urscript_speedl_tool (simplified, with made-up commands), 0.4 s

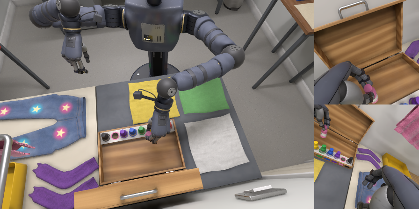R -307 591 453, 0 100 0, -12 0 -99, 38, tips 15 20 125, 24 73 125, 6 73 125, -10 40 66, -22 39 59. L -42 700 187, -37 93 -5, -15 0 99, 13, tips 15 -31 124, 23 -59 125, 6 -60 125, -10 -43 56, -22 -42 51. Base. Camera 863, -1 91 42, 100 1 0

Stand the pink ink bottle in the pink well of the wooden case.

right: speedl(in_tool([0.000, 0.000, 0.000, 0.00, 0.00, 0.00]), a=5)
right: rq_move(155)
right: set_thumb([0.000, 0.000, 0.000])
right: set_index([0.000, 0.000, 0.000])
right: set_middle([0.000, 0.000, 0.000])
right: set_ring([0.000, 0.000, 0.000])
right: set_little([0.000, 0.000, 0.000])
left: speedl(in_tool([0.129, 0.042, 0.048, -0.09, 0.00, 0.27]), a=5)
left: rq_move(255)
left: set_thumb([0.000, 0.000, 0.000])
left: set_index([0.000, 0.000, 0.000])
left: set_middle([0.000, 0.000, 0.000])
left: set_ring([0.000, 0.000, 0.000])
left: set_little([0.000, 0.000, 0.000])
set_base([0.000, 0.000, 0.000])
